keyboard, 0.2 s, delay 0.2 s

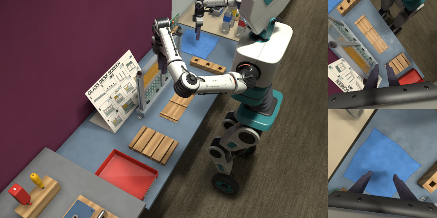R 237 1303 1797, 0 100 0, 1 0 -100, 80. L -14 988 1079, 0 100 0, 51 0 -86, 26. Base. Camera 2108, -1 77 64, 100 1 0

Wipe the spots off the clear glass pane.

R> f13
